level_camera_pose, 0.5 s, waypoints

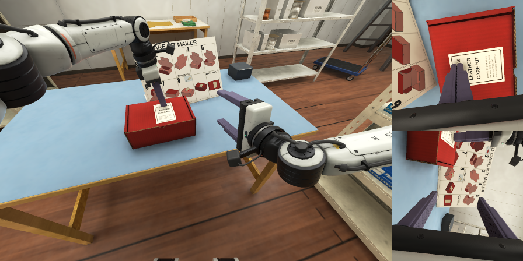R 82 271 362, -35 24 91, -9 -97 22, 87. L -137 345 497, 13 99 7, 29 3 -96, 1. Base. Head 0 46. Camera 454, 0 72 70, 100 0 0
R520568340465524591491403522087 L466586374513599507529503404001 B500500500 E500500

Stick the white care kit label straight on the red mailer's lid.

R524567341465524590491403523090 L466587374513599507529503404005
